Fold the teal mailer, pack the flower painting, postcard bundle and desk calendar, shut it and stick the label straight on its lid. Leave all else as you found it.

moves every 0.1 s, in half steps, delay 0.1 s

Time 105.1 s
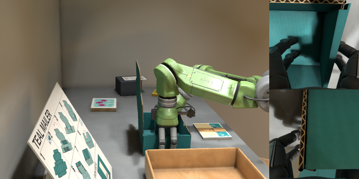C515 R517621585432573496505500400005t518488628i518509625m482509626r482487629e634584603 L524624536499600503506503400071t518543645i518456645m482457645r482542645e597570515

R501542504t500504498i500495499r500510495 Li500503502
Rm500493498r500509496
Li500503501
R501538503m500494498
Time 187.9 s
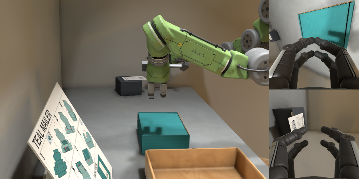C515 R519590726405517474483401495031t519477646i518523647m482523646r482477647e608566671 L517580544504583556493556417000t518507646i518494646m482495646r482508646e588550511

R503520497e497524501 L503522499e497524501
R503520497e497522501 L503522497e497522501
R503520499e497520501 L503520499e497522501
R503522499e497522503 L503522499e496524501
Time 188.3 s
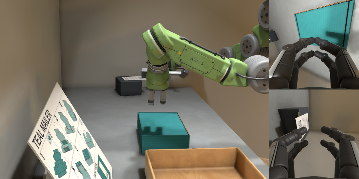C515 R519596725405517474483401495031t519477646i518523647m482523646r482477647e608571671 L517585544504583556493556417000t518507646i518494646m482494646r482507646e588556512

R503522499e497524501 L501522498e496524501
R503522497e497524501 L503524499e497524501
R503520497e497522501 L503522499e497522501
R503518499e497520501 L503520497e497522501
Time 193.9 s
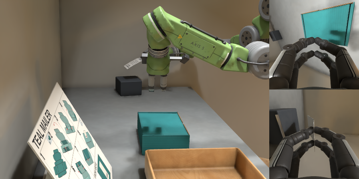C515 R510583723405517474483402496000t519494646i518506646m482506646r482495646e604562670 L517572544504583556493556417000t518507646i518494646m482494646r482507646e588545511

R503460499e497452503 L503464499i500503499e499462502
R503474499e496460505 L503476499e499474502
hold
hold
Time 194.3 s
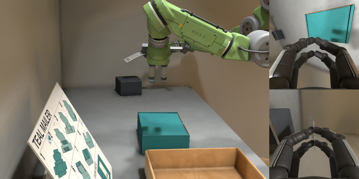C515 R510576723405517474483401496000t519494646i518506646m482506646r482495646e604553671 L517566544504583556493556417000t518507646i518494646m482494646r482507646e588537512

hold
hold
hold
R502478454
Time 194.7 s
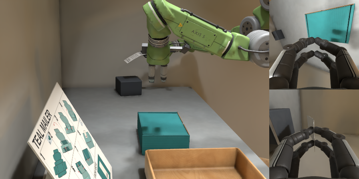C515 R510576723405517474483402496000t519494646i518506646m482506646r482495646e604552671 L517566544504583556493556417000t518507646i518494646m482494646r482507646e588537512

R498462411501502498500
R498454391
R498450391
R498454393
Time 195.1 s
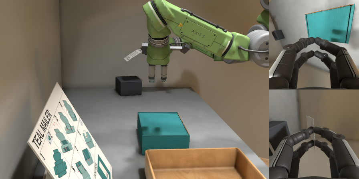C515 R509569706405519476482402495000t519494646i518506646m482506646r482495646e608563656 L517566544505583556493556417000t518507646i518494646m482494646r482507646e588537511

R495456394499500502500
R493458395
R491458395500502500500
R490458392500502500500 L503498497
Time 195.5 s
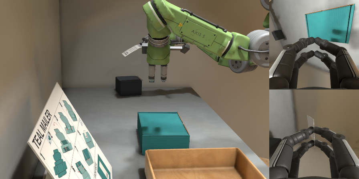C515 R508560684405519477481402495000t519494646i518506646m482506646r482495646e612569640 L517566544505583556493556417000t518507646i518494646m482494646r482507646e588537512

R485460393499504502500
R481462393499504502500
R480464395499504502500
R478464395499506502500
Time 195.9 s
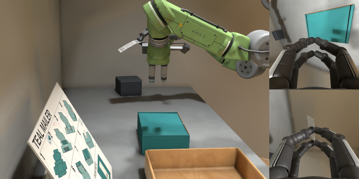C515 R504552661404519481481402496000t519494646i518506646m482506646r482495646e616572627 L517566544505583556493556417000t518507646i518494646m482494646r482507646e588537512

R476466396499508502500 Lt500497499
R476466396499508502500
R476468394499508502500 Li500504498
R479472393499508502500t500510495i500482491m500480489
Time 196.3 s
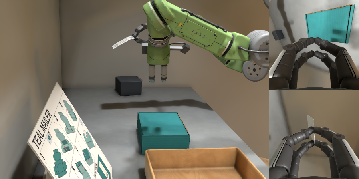C515 R498545639403518487482402498000t519494646i518506646m482506646r482495646e620572619 L517566544504583556493556417000t518507646i518494646m482494646r482507646e588537512

R486482391499506502500
R498496393501506503500
R510514394502506501500
R525532401500504500500
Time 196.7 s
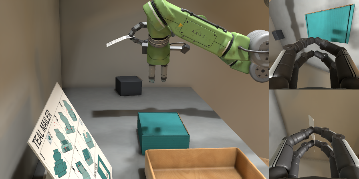C515 R496543616402518492483402499000t519494646i518505646m482506646r482495646e622572614 L517566544505583556493556417000t518507646i518494646m482494646r482507646e588537512

R536548413
R545560422 Lt500498499
R551568430 L502502501
R556574436500500500500 L503520503
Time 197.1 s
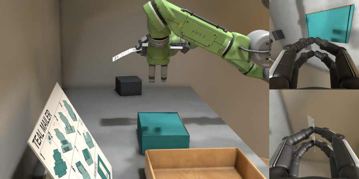C515 R503554597402518494482402499000t519494646i518505646m482506646r482495646e633574612 L517566544504583556493556417000t518507646i518494646m482494646r482507646e588537512

R554574439 L502540507
R554574439 L501550509
R554574439 L500548508
R557574438 L502550507
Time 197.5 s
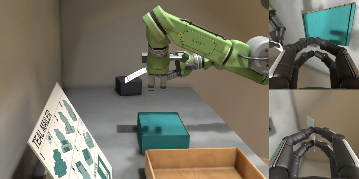C515 R515570584402518494482402499000t519494646i518505646m482506646r482495646e645576617 L517574545505583556493556417000t518507646i518494646m482494646r482507646e588541512

R556572440 L502550507
R554572439 L502550507
R552570441 L502546507i500503499
R545558451 L503538505
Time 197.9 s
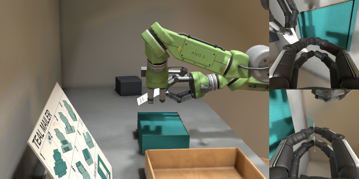C515 R527586570402518494482402499000t519494646i518505646m482506646r482495646e648579623 L516585547505583556493556418000t518507646i518494646m482494646r482507646e589548513

R532542466500500500500 L501526504
R518522483 L501514503
hold
L503498499500498500500
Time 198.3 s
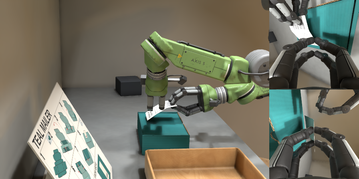C515 R532594564402517494483402499000t519494646i518505646m482506646r482495646e645581626 L516590548505583556493556418000t518507646i518494646m482494646r482507646e590551513

hold
L502498501
hold
hold
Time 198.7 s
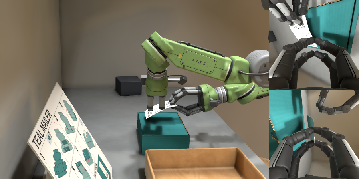C515 R532594564402518494482402499000t519494646i518505646m482506646r482495646e645581626 L516590548504583556494556417000t518507646i518494646m482494646r482507646e590551513

L500498500
hold
L502498501
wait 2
R503518499501500496500 L502502507
